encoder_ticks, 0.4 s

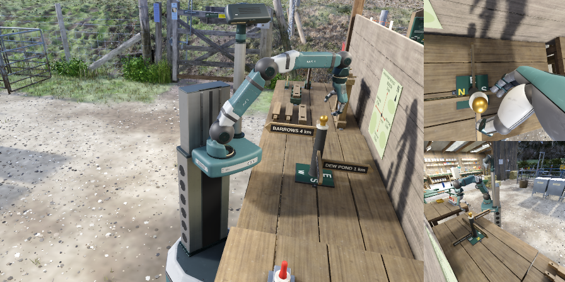R joints -69 27 64 88 70, 226 526 410, -60 2 -80, 80 -1 -60, 61, tips 15 9 124, 21 85 126, 4 85 125. Torso joints 568. Base. Camera 1152 -735 931, -76 47 -44, 53 85 1
1267,2359,2775,3051,2845,61,15,9,124,21,85,126,4,85,125,568,0,0,2048

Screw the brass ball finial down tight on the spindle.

1270,2196,2957,3033,2845,61,15,9,124,21,85,126,4,84,125,568,0,0,2048
